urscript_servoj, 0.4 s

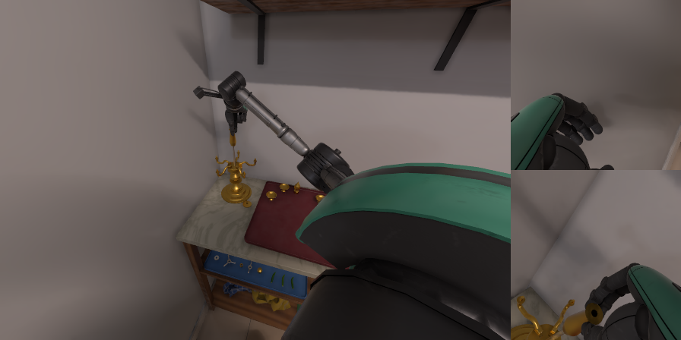R joints 59 50 -28 83 27 -93 48, 586 -470 338, 9 -5 -99, 70 -70 10, 10, tips 16 35 124, 23 62 125, 6 57 124, -10 43 56, -22 42 51. L joints -41 12 0 132 3 -55 6, 268 230 -13, -3 4 -100, -100 5 3, 39, tips 15 -20 124, 21 -74 125, 4 -74 126, -12 -75 122, -28 -76 109. Torso joints 376. Base. Head -46 34. Camera 71 -64 602, 57 -59 -57, -72 -70 1
servoj([1.0240, 0.8765, -0.4810, 1.4435, 0.4683, -1.6202, 0.8365]) # right
rq_move(228) # right
set_thumb([0.016, 0.035, 0.124]) # right
set_index([0.023, 0.062, 0.125]) # right
set_middle([0.006, 0.057, 0.124]) # right
set_ring([-0.010, 0.043, 0.056]) # right
set_little([-0.022, 0.042, 0.051]) # right
servoj([-0.7185, 0.2051, 0.0045, 2.3069, 0.0509, -0.9530, 0.1077]) # left
rq_move(152) # left
set_thumb([0.015, -0.020, 0.124]) # left
set_index([0.021, -0.074, 0.125]) # left
set_middle([0.004, -0.074, 0.126]) # left
set_ring([-0.012, -0.075, 0.122]) # left
set_little([-0.028, -0.076, 0.109]) # left
set_torso([0.376])
set_base([0.000, 0.000, 0.0000])
set_head([-0.7985, 0.5952])

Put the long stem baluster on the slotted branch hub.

servoj([0.9421, 0.8872, -0.4733, 1.4641, 0.4613, -1.5666, 0.8741]) # right
rq_move(255) # right
set_thumb([0.019, 0.054, 0.117]) # right
set_index([0.021, 0.047, 0.120]) # right
set_middle([0.006, 0.052, 0.121]) # right
set_little([-0.021, 0.042, 0.051]) # right
servoj([-0.7193, 0.2059, 0.0057, 2.3067, 0.0527, -0.9518, 0.1075]) # left
set_thumb([0.015, -0.019, 0.124]) # left
set_middle([0.004, -0.074, 0.125]) # left
set_little([-0.027, -0.077, 0.109]) # left
set_base([0.000, 0.000, -0.0004])
